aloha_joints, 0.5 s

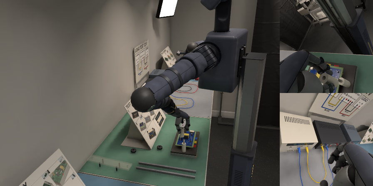R joints 16 83 -28 138 39 -82 84, 410 -359 312, 1 0 -100, 88 -48 1, 24, tips 16 20 106, 16 74 107, 6 43 74, -10 40 66, -21 39 59. L joints 53 66 -105 136 76 -46 -62, 177 159 160, 0 -1 -100, 55 84 -1, 14, tips 15 -32 125, 23 -61 125, 6 -61 125, -10 -43 56, -22 -41 51. Torso joints 930. Base. Camera -250 1221 822, 50 -78 -36, -85 -53 -5
[0.917, 1.157, -1.828, 2.368, 1.332, -0.806, -1.077, 0.14, 0.015, -0.032, 0.125, 0.023, -0.061, 0.125, 0.006, -0.061, 0.125, -0.010, -0.043, 0.056, -0.022, -0.041, 0.051, 0.274, 1.445, -0.485, 2.411, 0.687, -1.423, 1.463, 0.25, 0.016, 0.020, 0.106, 0.016, 0.074, 0.107, 0.006, 0.043, 0.074, -0.010, 0.040, 0.066, -0.021, 0.039, 0.059, 0.930, 0.000, 0.000, 0.000]

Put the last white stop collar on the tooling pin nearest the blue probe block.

[0.962, 0.669, -1.743, 2.236, 1.296, -0.958, -0.798, 0.01, 0.016, -0.044, 0.121, 0.023, -0.054, 0.123, 0.006, -0.056, 0.123, -0.010, -0.043, 0.056, -0.021, -0.041, 0.051, 0.276, 1.446, -0.484, 2.411, 0.690, -1.423, 1.462, 0.25, 0.016, 0.020, 0.106, 0.016, 0.074, 0.107, 0.006, 0.043, 0.074, -0.010, 0.040, 0.066, -0.021, 0.040, 0.059, 0.929, 0.000, 0.000, 0.000]
